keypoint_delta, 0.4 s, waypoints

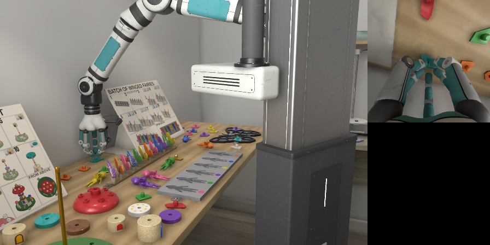R -345 370 1232, 0 100 0, -84 0 -54, 22, tips 0 -19 146, 17 -6 146, 11 15 146, -11 15 146, -17 -5 146. Base. Camera 407, 0 21 98, 100 2 0

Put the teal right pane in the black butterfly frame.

R501517500492500495508500505t500504500i496501500m498496500r503496500l504501500 B500500500
